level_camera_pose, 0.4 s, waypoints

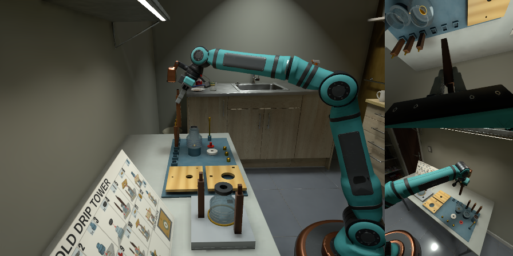R -70 243 1089, -50 87 0, -1 0 -100, 19. Camera 562, -1 33 94, 100 2 0
R483561522450587500499500400019

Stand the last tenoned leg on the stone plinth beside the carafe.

R501569486450586500500500400011
